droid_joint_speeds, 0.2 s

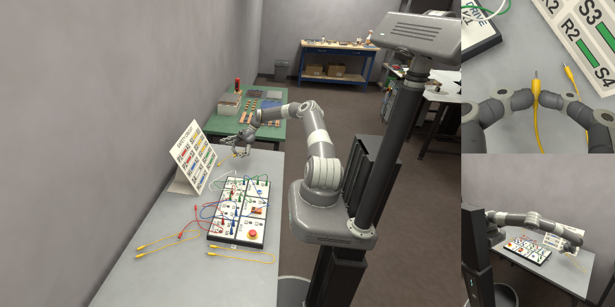R joints 91 74 47 61 -33 75 -46, 445 -569 965, 48 33 -81, 74 -65 17, 4, tips 0 -17 159, 30 126 155, 0 10 161, -30 122 159. Torso joints 875. Base. Camera 303 886 1844, 10 -85 -51, -99 -13 2

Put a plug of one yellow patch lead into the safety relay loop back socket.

[-0.08, -0.77, -0.03, 0.58, -0.23, -0.40, 0.67, 1.00, 0.000, 0.000, 0.000, 0.000, 0.000, 0.000, 0.000, 0.000, 0.000, 0.000, 0.000, 0.000, -0.003, 0.000, 0.000, 0.00]
